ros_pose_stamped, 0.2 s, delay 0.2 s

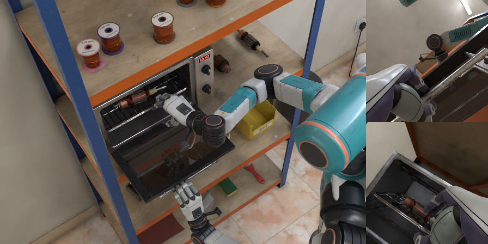R 584 -232 152, 62 -28 -73, 59 -46 67, 41, tips 15 19 121, 21 75 123, 4 76 122, -13 76 119, -28 78 107. L 499 -94 -11, 67 -67 33, 23 -23 -94, 9, tips 15 -35 122, 21 -59 122, 4 -60 123, -12 -60 119, -27 -62 108. Camera 256 667 1372, 16 -58 -80, -98 -19 -6
right_pose: {position: {x: 0.5841, y: -0.2317, z: 0.1525}, orientation: {x: 0.823, y: 0.436, z: 0.225, w: 0.287}}
right_gripper: {position: 0.0413}
right_thumb: {thumb_x: 0.0153, thumb_y: 0.0192, thumb_z: 0.1214}
right_index: {index_x: 0.0208, index_y: 0.0753, index_z: 0.1228}
right_middle: {middle_x: 0.0042, middle_y: 0.0757, middle_z: 0.1223}
right_ring: {ring_x: -0.0125, ring_y: 0.0757, ring_z: 0.1193}
right_little: {little_x: -0.0277, little_y: 0.0778, little_z: 0.1072}
left_pose: {position: {x: 0.4985, y: -0.0936, z: -0.0113}, orientation: {x: -0.220, y: 0.536, z: -0.753, w: 0.311}}
left_gripper: {position: 0.0091}
left_thumb: {thumb_x: 0.0149, thumb_y: -0.0355, thumb_z: 0.1219}
left_index: {index_x: 0.0212, index_y: -0.0595, index_z: 0.1222}
left_middle: {middle_x: 0.0041, middle_y: -0.0596, middle_z: 0.1229}
left_ring: {ring_x: -0.0124, ring_y: -0.0600, ring_z: 0.1195}
left_little: {little_x: -0.0273, little_y: -0.0619, little_z: 0.1077}

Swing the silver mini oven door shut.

right_pose: {position: {x: 0.5319, y: -0.2421, z: 0.1426}, orientation: {x: 0.842, y: 0.483, z: 0.178, w: 0.161}}
right_gripper: {position: 0.0418}
right_thumb: {thumb_x: 0.0154, thumb_y: 0.0187, thumb_z: 0.1213}
right_index: {index_x: 0.0207, index_y: 0.0748, index_z: 0.1228}
right_little: {little_x: -0.0277, little_y: 0.0779, little_z: 0.1068}
left_pose: {position: {x: 0.4983, y: -0.0937, z: -0.0112}, orientation: {x: -0.220, y: 0.536, z: -0.753, w: 0.311}}
left_gripper: {position: 0.0092}
left_thumb: {thumb_x: 0.0148, thumb_y: -0.0355, thumb_z: 0.1219}
left_index: {index_x: 0.0212, index_y: -0.0594, index_z: 0.1222}
left_middle: {middle_x: 0.0042, middle_y: -0.0596, middle_z: 0.1233}
left_ring: {ring_x: -0.0124, ring_y: -0.0604, ring_z: 0.1198}
left_little: {little_x: -0.0274, little_y: -0.0624, little_z: 0.1077}
